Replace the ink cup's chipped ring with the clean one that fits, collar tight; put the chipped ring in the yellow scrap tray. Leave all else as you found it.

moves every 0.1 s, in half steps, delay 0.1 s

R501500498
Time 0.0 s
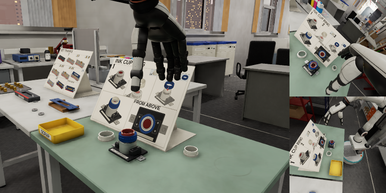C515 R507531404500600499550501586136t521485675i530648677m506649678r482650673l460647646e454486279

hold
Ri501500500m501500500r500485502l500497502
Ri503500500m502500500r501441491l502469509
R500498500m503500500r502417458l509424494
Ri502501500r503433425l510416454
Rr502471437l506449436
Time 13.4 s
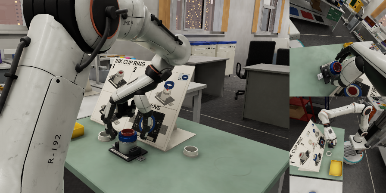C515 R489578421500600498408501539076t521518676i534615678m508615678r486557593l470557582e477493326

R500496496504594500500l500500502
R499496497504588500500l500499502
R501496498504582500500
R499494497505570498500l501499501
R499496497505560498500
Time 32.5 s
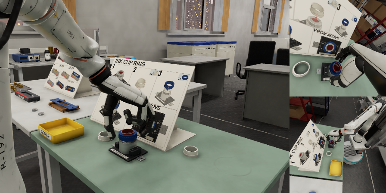C515 R489576420500600502600500509071t521520677i534613679m509613678r486557594l470555584e459487314

R500502500496602500500t501513499i499494499m500493499r500500497l500501498
R500502500496586500500t500503500i500495500m500496500r500500501l500500501
R498502499497546501500t500503500i500495500m500495500r500500501
R501502498497514501500t500497500i500495500m500496500l501500501
R501500496i500495500m500495500
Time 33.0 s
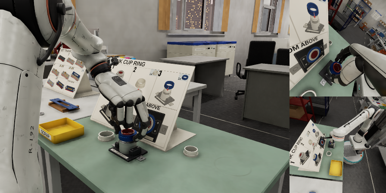C515 R489577421501600500583500444057t521527676i533605678m509605678r486557594l470555585e460494333

Rt500504500i500497500m500498500
Rt501519497i499492498m500493498r500500497l500500497
Rt503533493i499486497m500487496r500500496l501500496
Rt503538489i498482495m499483494r500500496
R501498496500484500500t503535490r500500496l501501496
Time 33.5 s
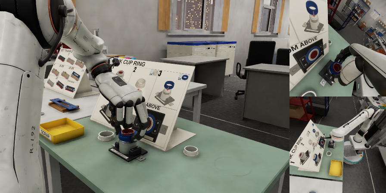C515 R489577421500600500583500444050t522531676i534602678m509602677r486557591l470556581e460494333

R501496496500444500500t503534491i498481496m500483495r500500496
R501496496500410500500t502531492i498483497m500485496r500501496l501501497
R501496496502400501500t502529493i498485497m500486496r500501496l500501497
R501496498503400499500t501523495i499489498m500490497r500501496l500501497
R501496496503402499500t501517497i499492498m500493498r500501496l500501497
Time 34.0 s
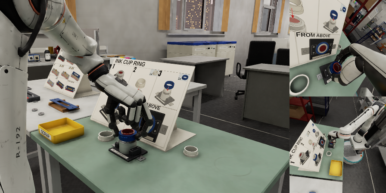C515 R489577421500600499599501516050t521530676i533601678m508601677r486558584l470558576e460486311

R500496496503404499500t500513498i499494499m500495499r499501496l500501497
R500496496504418500500t500511498i499495499r499501497
R501498496504432500500i499493499r499502498l500501499
R501498496502438501500t500514498i499492499m500493498
R501498496502444501500t500516497i499491498m500492498r500502499
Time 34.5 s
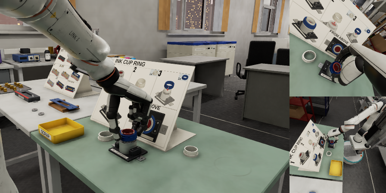C515 R489577421500600498561501579051t522530676i533602678m508602678r486560580l469559572e460484293

R501498496504454501500t500517497i499490498
R501498496504458501500
R501498498502458501500
R501498498502458501500t500516497
R501498496502458501500
